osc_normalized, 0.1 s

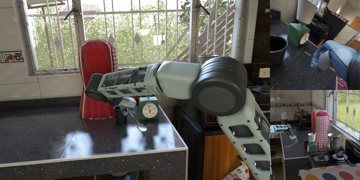R 728 -402 92, -11 -30 -95, -96 -22 18, 0, tips 14 33 90, 16 44 92, 5 37 53, -9 36 47, -19 35 43. Camera 755 333 390, -7 -97 -24, -100 8 -5

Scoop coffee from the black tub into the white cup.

[0.026, -0.019, 0.037, -0.006, -0.004, 0.109, 0.99, 0.000, 0.000, 0.000, 0.000, 0.000, 0.000, 0.000, 0.000, 0.000, 0.000, 0.000, 0.000, 0.000, 0.000, 0.000]
